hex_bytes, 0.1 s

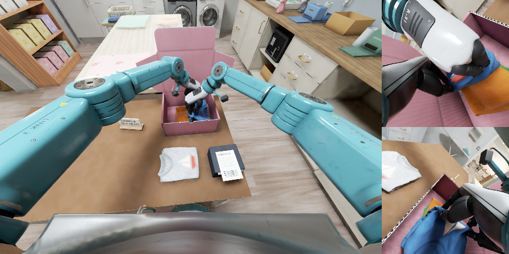R 7 464 420, -5 100 -1, -99 -6 -9, 0, tips 15 37 124, 16 54 126, 7 45 63. L -1 455 516, -17 96 23, -96 -11 -27, 0, tips 15 -34 125, 17 -52 126, 7 -45 63. Base. Head 0 54. Camera 1364, 0 81 58, 100 0 0

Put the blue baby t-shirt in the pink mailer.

8058568327DB8027FCFFF80080080080080080080080080080084D8347DB801800FFF800800800800800800800800800800800800800800
